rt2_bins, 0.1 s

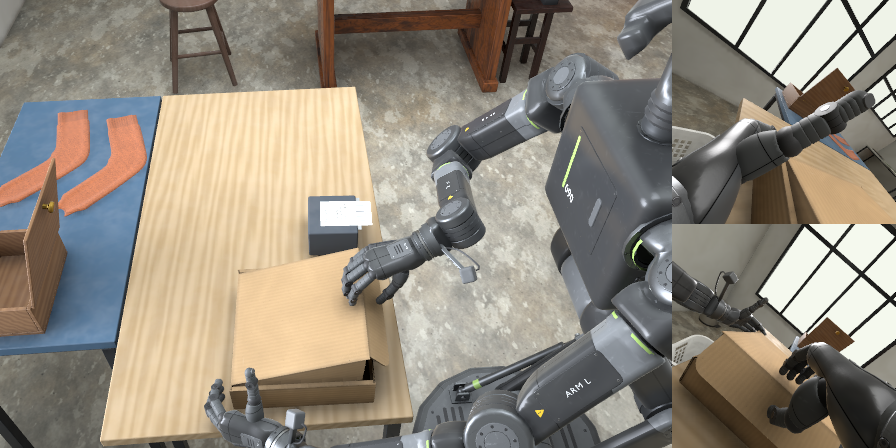R 405 -14 138, 40 9 -91, 89 20 41, 46, tips 15 17 124, 21 78 125, 4 78 125, -12 78 121, -28 80 109. L 652 106 61, 16 -97 -20, -99 -17 0, 44, tips 123 -19 41, 21 -78 126, 4 -78 125, -13 -79 121, -29 -103 103. Base. Camera 509 689 1088, -4 -69 -73, -100 7 0

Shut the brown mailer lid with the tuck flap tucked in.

0 129 128 127 128 128 128 132 128 128 128 128 128 128 128 128 128 128 128 128 128 128 128 127 126 128 128 128 128 139 128 128 128 128 128 128 128 128 128 128 128 128 128 128 128 128 128 128
